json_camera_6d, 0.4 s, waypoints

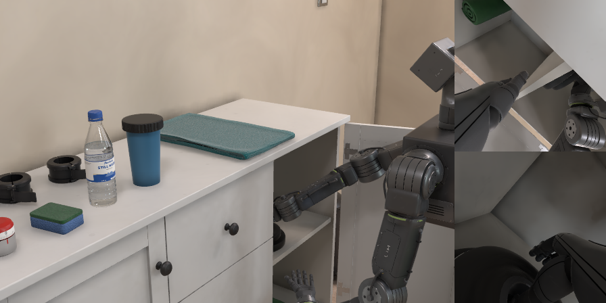R 68 260 1981, -31 76 57, -67 -60 43, 71, tips 15 2 106, 18 85 106, 3 85 105, -11 86 103, -23 84 87. L 225 352 1788, 2 -97 23, 3 -23 -97, 25, tips 46 -88 62, 22 -121 81, 4 -129 85, -15 -121 82, -33 -105 70. Camera 1384, -2 -95 -32
{"right": {"position": [0.068, 0.260, 1.981], "rotation": [-0.669, 0.253, -0.698, -0.675, -0.600, 0.429], "gripper": 0.071, "thumb": [0.015, 0.002, 0.106], "index": [0.018, 0.085, 0.106], "middle": [0.003, 0.085, 0.105], "ring": [-0.011, 0.086, 0.103], "little": [-0.023, 0.084, 0.087]}, "left": {"position": [0.225, 0.352, 1.788], "rotation": [-0.999, -0.025, -0.022, 0.027, -0.232, -0.972], "gripper": 0.025, "thumb": [0.046, -0.088, 0.062], "index": [0.022, -0.121, 0.081], "middle": [0.004, -0.129, 0.085], "ring": [-0.015, -0.121, 0.082], "little": [-0.033, -0.105, 0.070]}}

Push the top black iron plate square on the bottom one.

{"right": {"position": [0.067, 0.258, 1.982], "rotation": [-0.671, 0.253, -0.697, -0.673, -0.603, 0.428], "gripper": 0.072, "thumb": [0.012, 0.000, 0.106], "index": [0.018, 0.085, 0.105], "middle": [0.003, 0.085, 0.105], "ring": [-0.011, 0.086, 0.103], "little": [-0.023, 0.085, 0.087]}, "left": {"position": [0.224, 0.352, 1.789], "rotation": [-0.999, -0.025, -0.022, 0.027, -0.232, -0.972], "gripper": 0.025, "thumb": [0.046, -0.087, 0.062], "index": [0.022, -0.122, 0.080], "middle": [0.004, -0.129, 0.085], "ring": [-0.014, -0.121, 0.082], "little": [-0.033, -0.105, 0.070]}}
